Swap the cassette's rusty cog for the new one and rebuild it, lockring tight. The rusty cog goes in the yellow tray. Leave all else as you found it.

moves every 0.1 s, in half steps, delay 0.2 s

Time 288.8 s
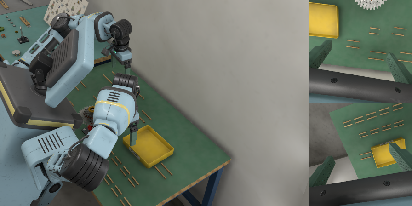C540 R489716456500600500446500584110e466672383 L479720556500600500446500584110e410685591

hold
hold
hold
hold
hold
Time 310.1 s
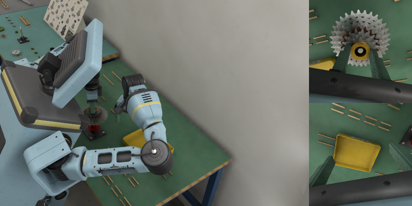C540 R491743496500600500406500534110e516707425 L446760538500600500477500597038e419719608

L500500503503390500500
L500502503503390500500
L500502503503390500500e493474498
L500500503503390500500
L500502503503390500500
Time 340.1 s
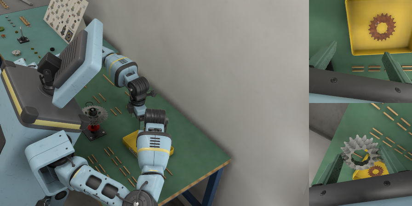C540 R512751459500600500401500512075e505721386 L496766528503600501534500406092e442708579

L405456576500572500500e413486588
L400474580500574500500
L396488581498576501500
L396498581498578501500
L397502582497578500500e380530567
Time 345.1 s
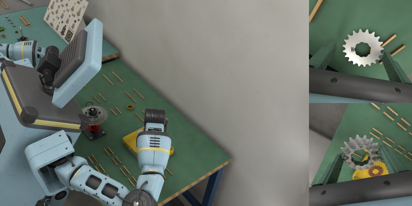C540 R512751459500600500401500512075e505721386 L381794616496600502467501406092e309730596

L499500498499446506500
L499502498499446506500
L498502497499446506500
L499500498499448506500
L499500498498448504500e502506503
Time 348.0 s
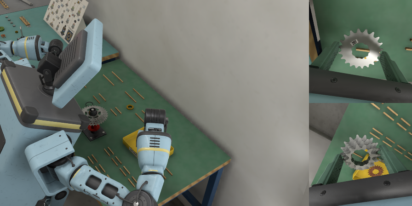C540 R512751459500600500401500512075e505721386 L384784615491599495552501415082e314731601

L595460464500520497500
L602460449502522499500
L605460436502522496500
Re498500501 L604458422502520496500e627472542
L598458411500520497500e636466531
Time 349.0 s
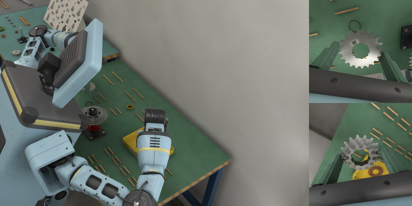C540 R512751459500600500401500512075e505721386 L434763580495600500518501402082e374719623

L530474387499520496500
L518480401498520497500e588466454
L510484417498518497500
L503492438499514498500
L500502457499510498500
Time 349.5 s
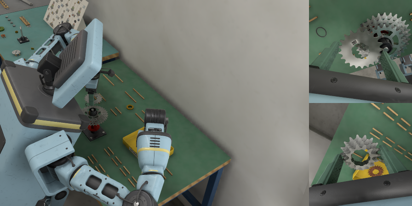C540 R512751459500600500401500512075e505721386 L445755549499600501498501400082e406708613

L500518473499508498500
L500530483
L500528493
L500520500
hold
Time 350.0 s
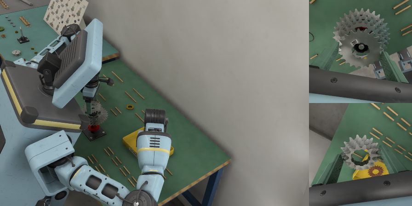C540 R512751459500600500401500512075e505721386 L446758538500600500489500401082e416707608

L500502500
hold
hold
L501500502500502500500
L501502502
L501504502
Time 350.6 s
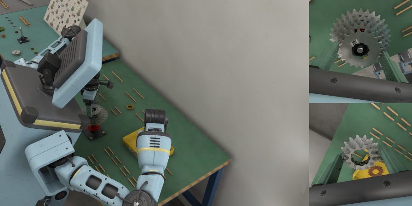C540 R512751459500600500401500512075e505721386 L446760537500600500489500401082e416709608

L500506500
hold
L500502500
hold
hold
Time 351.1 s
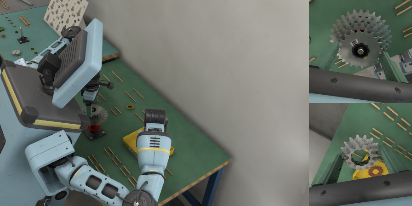C540 R512751459500600500401500512075e505721386 L446761538500600500488500401082e416710608

L500512500
L500520500
L500528500
L500530500
L500522500
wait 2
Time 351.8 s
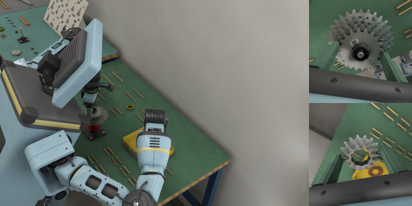C540 R512751459500600500401500512075e505721386 L446765538500600500488500401082e417712608

hold
L500502500500500500510
hold
L500500500
hold
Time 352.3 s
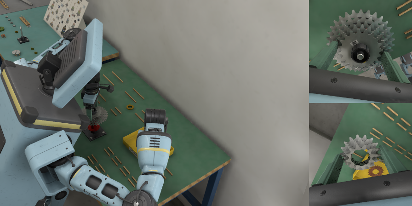C540 R512751459500600500401500512075e505721386 L446766538500600500488500401092e417712608

L500496500
L500480500
L500462500500500500464
L499448506500496500500e486464498
L496446518500490500500
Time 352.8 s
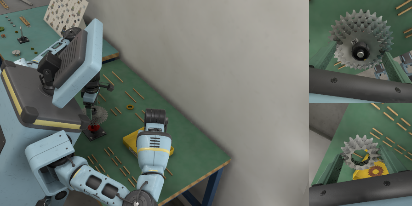C540 R512751459500600500401500512075e505721386 L446763538500600500488500401091e417711608

L490466537500478500500
L484492559500466500500
L476512585500452500500
L471524604500440500500
L471538614500434500500
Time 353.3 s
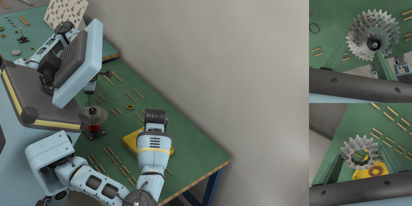C540 R512751459500600500401500512075e505721386 L443755548500600500509500400056e407706612

L471552614500434500500
L472572603501440502500e394546522
L477588590503448500500e414546512
L482596576502456499500e430546503
L486592561502464499500e446538501
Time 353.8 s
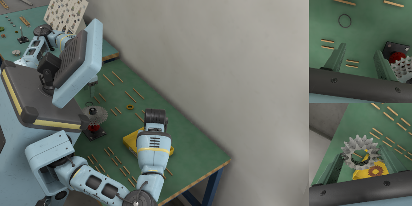C540 R512751459500600500401500512075e505721386 L435769578500600499563500422056e376718623

L490580540502478499500
L496564521500488500500
L499546508
L500526503
L500512500
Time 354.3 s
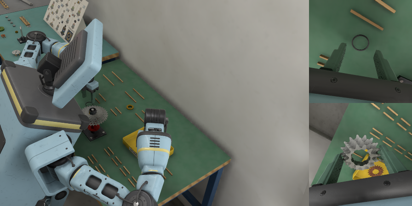C540 R512751459500600500401500512075e505721386 L432791590500600500580500440056e364728623

hold
hold
hold
L500508500500500500492
L500518500
L500520500
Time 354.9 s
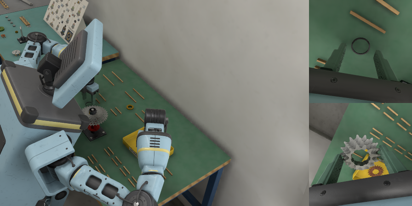C540 R512751459500600500401500512075e505721386 L432794590500600500580500440056e364729623

L501516502
L501514502
L500510500
L502506499
hold
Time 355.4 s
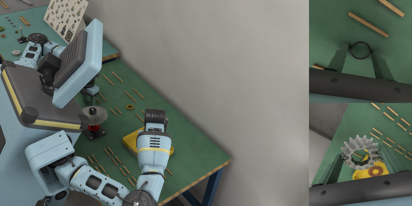C540 R512751459500600500401500512075e505721386 L432798590500600500580500440048e364731624

hold
L500502500500500500479
hold
hold
hold
hold
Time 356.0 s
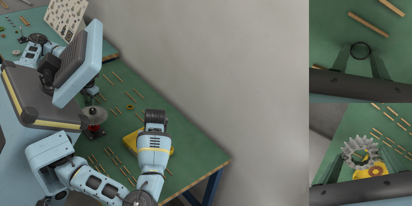C540 R512751459500600500401500512075e505721386 L432798590500600500580500440039e364731623

hold
L500484500
L499462498
L502444496
L503438490e507474500
L506432475500498500500e520470500
L510428457501496502500e538468501
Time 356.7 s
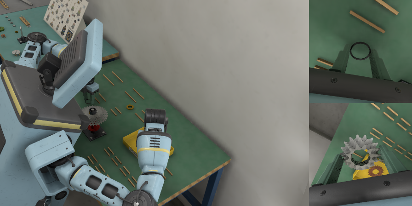C540 R512751459500600500401500512075e505721386 L432791590500600500580500440039e364729623

L516420435501494502500
L522412419500492500500
L523414408500490500500
L526424401500490500500e599438476
L528440391500490500500e610436463
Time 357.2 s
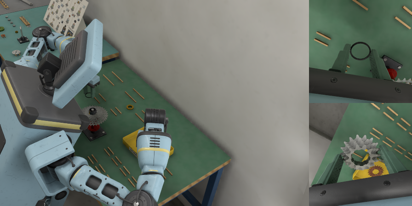C540 R512751459500600500401500512075e505721386 L436770576501600501583500444039e376719623

L530456387498490501500e613442450
L527470400498490501500
L522484419500492500500
L515508444500494500500
L510528463
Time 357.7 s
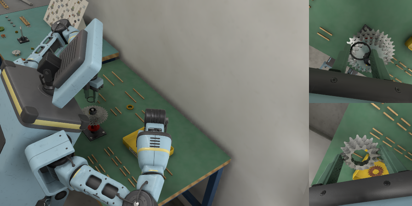C540 R512751459500600500401500512075e505721386 L444755547500600501588500452039e405703612

L507532482499498498500
L504524495499498498500
hold
hold
L498500501
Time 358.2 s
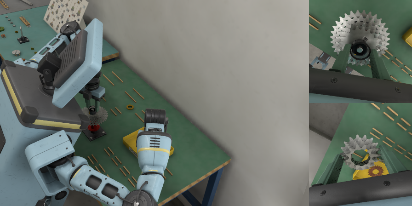C540 R512751459500600500401500512075e505721386 L447760538500600500589500455039e415704607

hold
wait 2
L498502501
L498506501
L500508500
L500504500
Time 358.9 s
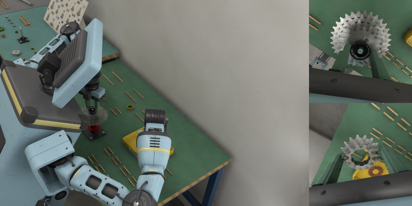C540 R512751459500600500401500512075e505721386 L446760538500600500589500455039e414704607

hold
hold
L500508500
L500518500
L500520500
L500514500
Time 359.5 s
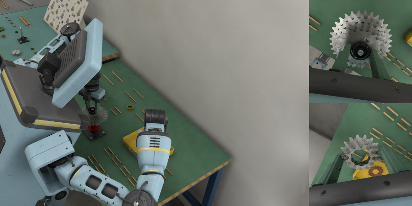C540 R512751459500600500401500512075e505721386 L446762538500600500589500455039e415705608

L500508500
hold
hold
L500500500500500500510
L500500500500500500509
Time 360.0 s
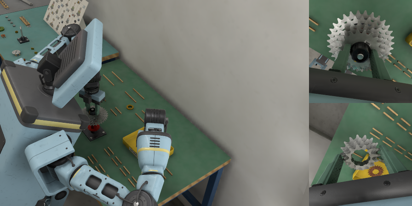C540 R512751459500600500401500512075e505721386 L446765538500600500589500455039e415707608

hold
hold
R498500501 L498498501
R491500512 L498482501
R481500522 L501464502500500500508
R469500536 L505452504500498500500
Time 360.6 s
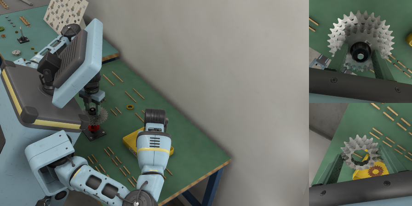C540 R512751459500600500401500512075e505721386 L446764538500600500589500455048e415707608

R460500547 L510452510500496500500
R450500563 L522468526500490500500
R440500573 L536490541500484500500e482496509
R433502580e532476586 L549508556500478500500
R431502582 L558518567500472500500
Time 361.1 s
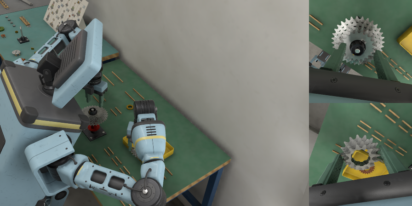C540 R501751472501600500401501512075e511719396 L450754542500600500592500460056e412702608

R432500583 L561526572500470500500
R431500584500500500500 L561532572500470500500
R430502583 L560540570502470499500
R431502582e497476610 L559548568500472497500
R432502583e487474610 L558554564500474497500
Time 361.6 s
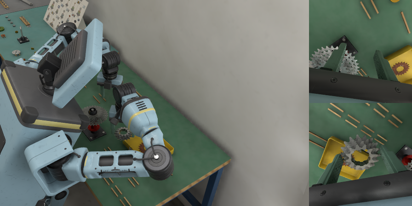C540 R482752494501600499401501512075e518713424 L465761561499600500599501486056e409707612

R432500583 L554560562502474499500
R431500582 L552564559502474499500
R431502582 L552564556500476497500
R434502579 L546562551499480498500
R440502573 L538558541500482500500
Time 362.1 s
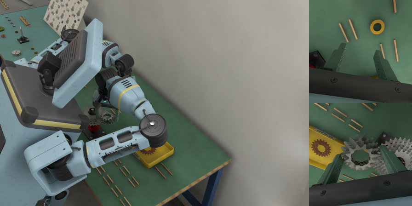C540 R462752516500600500401500512075e513708455 L480777578499600500599501511056e411716613

R448500561e460488567 L526556528502488499500e515522494
R457502550e466488551 L512552513502494499500
R466508538 L505536504
R476518528 L502522499
R486526518 L502510499
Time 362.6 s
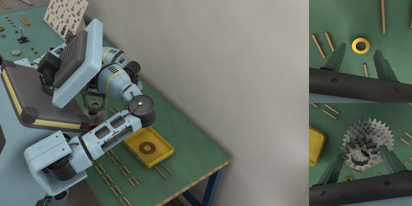C540 R447753533500600500401500512075e502705477 L487792587499600500597501522056e416724611

R493530510
R496526505
R498520501
R500512500
hold
